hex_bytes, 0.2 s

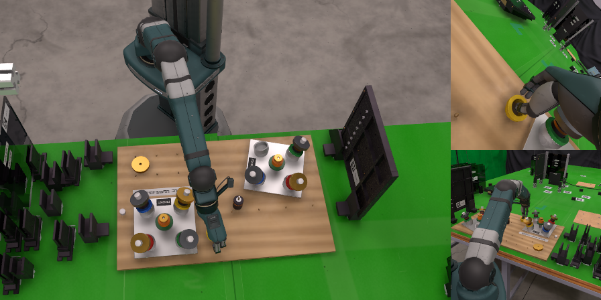R 50 1408 460, 0 100 0, 30 0 -96, 21, tips 15 29 124, 21 65 125, 4 66 125. Base. Camera 1448, 5 88 48, 100 -6 0

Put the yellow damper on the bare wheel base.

7FE7FD80F800800800C48800800800800800800800800800800800800
